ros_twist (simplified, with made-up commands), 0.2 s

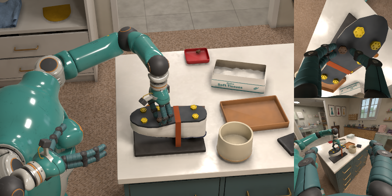R 282 -251 450, 54 84 -7, 84 -54 1, 126, tips 0 -75 146, 12 74 147, -12 74 147. L 443 164 160, 0 0 -100, -67 74 0, 32, tips 0 25 145, 12 -24 147, -12 -24 146. Base. Camera 603 -1137 1364, -12 75 -65, 99 12 -4

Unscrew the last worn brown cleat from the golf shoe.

right_twist: {linear: {x: 0.000, y: 0.000, z: 0.000}, angular: {x: 0.00, y: 0.00, z: 0.00}}
right_gripper: {position: 0.126}
right_thumb: {thumb_x: 0.000, thumb_y: 0.000, thumb_z: 0.000}
right_index: {index_x: 0.000, index_y: 0.000, index_z: 0.000}
right_middle: {middle_x: 0.000, middle_y: 0.000, middle_z: 0.000}
left_twist: {linear: {x: 0.000, y: 0.000, z: 0.000}, angular: {x: 0.00, y: 0.00, z: 0.00}}
left_gripper: {position: 0.023}
left_thumb: {thumb_x: 0.000, thumb_y: -0.022, thumb_z: -0.001}
left_index: {index_x: 0.000, index_y: 0.025, index_z: 0.000}
left_middle: {middle_x: 0.000, middle_y: 0.022, middle_z: 0.000}
cmd_vel: {linear: {x: 0.000, y: 0.000}, angular: {z: 0.00}}
